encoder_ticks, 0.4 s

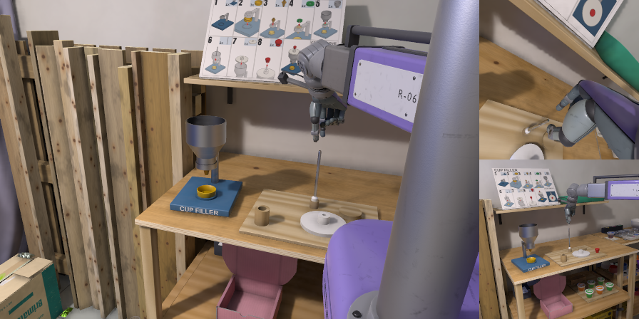R joints -25 92 82 -29 -69 55, 668 203 1028, 0 1 -100, 91 -42 0, 15, tips 15 22 122, 15 69 123, 6 36 87, -9 32 78, -18 32 70. Torso joints 711. Camera -269 268 1300, 92 15 -36, 17 -99 3
1767,3093,82,1715,1267,2674,15,15,22,122,15,69,123,6,36,87,-9,32,78,-18,32,70,711

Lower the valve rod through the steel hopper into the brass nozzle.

1773,3075,80,1711,1286,2679,6,16,32,120,16,59,121,6,36,86,-9,31,77,-18,33,71,711
